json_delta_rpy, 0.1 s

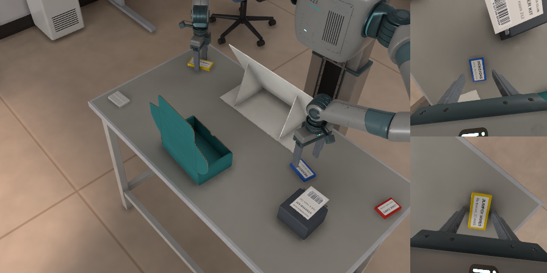R 270 -496 14, 0 1 -100, -92 -38 0, 77. L 443 218 77, 0 0 -100, 96 -28 0, 81. Base. Camera 1395 643 1285, -48 -47 -75, -71 71 1

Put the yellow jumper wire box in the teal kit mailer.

{"right": {"rotation": {"roll": 0.1, "pitch": 0.1, "yaw": 0.0}, "grip": 0.57}}
